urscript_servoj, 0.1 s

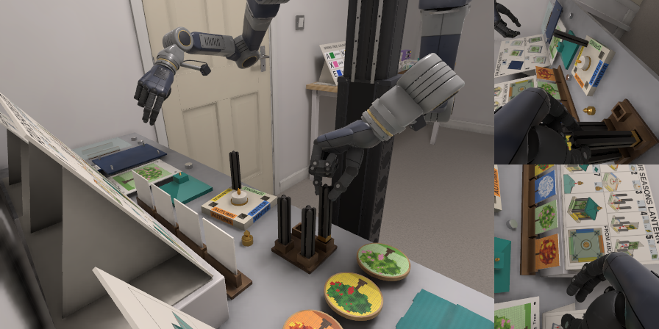R joints -72 -50 84 111 65 -52 -58, 431 -363 989, 38 -27 -88, 67 74 6, 22, tips 15 28 124, 24 65 125, 6 65 125, -10 40 66, -21 39 59. L joints 0 -9 13 114 44 -87 -108, 377 148 917, 48 -1 -88, 2 100 0, 4, tips 15 -33 124, 16 -61 125, 7 -43 71, -10 -40 62, -21 -39 56. Torso joints 684. Base. Camera 814 391 1204, -63 -65 -42, -69 72 -6
servoj([-1.2587, -0.8805, 1.4614, 1.9359, 1.1387, -0.9122, -1.0151]) # right
rq_move(196) # right
set_thumb([0.015, 0.028, 0.124]) # right
set_index([0.024, 0.065, 0.125]) # right
set_middle([0.006, 0.065, 0.125]) # right
set_ring([-0.010, 0.040, 0.066]) # right
set_little([-0.021, 0.039, 0.059]) # right
servoj([-0.0061, -0.1622, 0.2254, 1.9837, 0.7749, -1.5151, -1.8872]) # left
rq_move(244) # left
set_thumb([0.015, -0.033, 0.124]) # left
set_index([0.016, -0.061, 0.125]) # left
set_middle([0.007, -0.043, 0.071]) # left
set_ring([-0.010, -0.040, 0.062]) # left
set_little([-0.021, -0.039, 0.056]) # left
set_torso([0.684])
set_base([0.000, 0.000, 0.0000])

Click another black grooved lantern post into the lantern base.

servoj([-1.2582, -0.8804, 1.4614, 1.9353, 1.1398, -0.9117, -1.0164]) # right
set_little([-0.021, 0.039, 0.060]) # right
servoj([-0.0712, -0.1453, 0.1347, 2.0183, 0.6965, -1.4478, -1.7313]) # left
rq_move(255) # left
set_thumb([0.016, -0.046, 0.120]) # left
set_index([0.017, -0.048, 0.121]) # left
set_middle([0.007, -0.043, 0.068]) # left
set_ring([-0.010, -0.040, 0.059]) # left
set_little([-0.020, -0.039, 0.055]) # left
set_base([0.000, 0.000, -0.0001])
